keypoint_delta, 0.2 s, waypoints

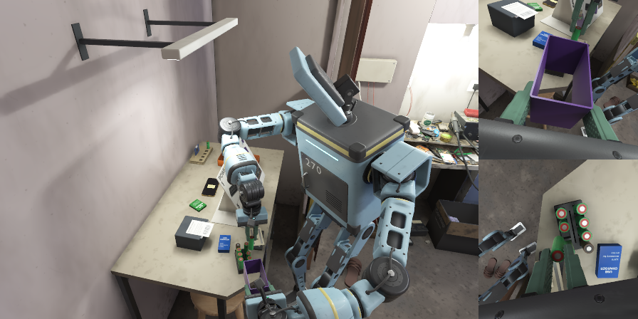R 42 846 746, 1 99 -13, -99 -2 -16, 17. L 53 830 526, -17 50 85, 98 1 18, 59. Base. Camera 973, 0 55 84, 100 1 0

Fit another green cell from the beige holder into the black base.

R500525506479500489495496492 L500500500491499498509499502 B500500500
